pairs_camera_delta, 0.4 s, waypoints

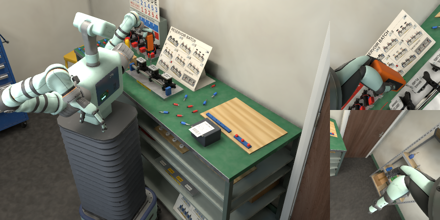R -253 51 1240, 5 79 60, 88 25 -40, 81, tips 13 -10 103, 18 89 104, 3 90 105. L -100 -432 2238, 5 79 61, -84 36 -41, 35, tips 12 -15 104, 21 -63 105, 6 -63 106. Base. Camera 1284, -4 -80 -60

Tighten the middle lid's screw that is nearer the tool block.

R: position x=-1 y=+1 z=-1 rotation rx=+0.0 ry=-0.1 rz=+0.2 | L: position x=+0 y=+6 z=+3 grip=-15 thumb thumb_x=+6 thumb_y=-42 thumb_z=-18 index index_x=-3 index_y=+21 index_z=-7 middle middle_x=-1 middle_y=+22 middle_z=-10 | base forward=+0 left=+0 turn_left=+0.0
